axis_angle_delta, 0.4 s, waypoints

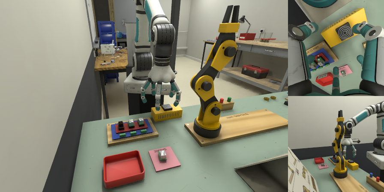R 429 136 904, 0 1 -100, 87 50 0, 120, tips 0 -71 147, 64 -21 147, 39 54 147, -40 55 147, -64 -21 147. Base. Camera 983 153 1188, -89 -14 -44, -15 99 -1

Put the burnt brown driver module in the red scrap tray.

position: 3.6 -4.4 -0.4; rotation: -0.03 -0.01 1.00 8.9; gripper: 9.1; thumb: 0.0 1.2 0.0; index: -1.8 0.6 0.0; middle: -1.1 -1.5 0.0; ring: 1.0 -1.4 0.0; little: 1.7 0.6 0.0
base: 0.0 0.0 0.0
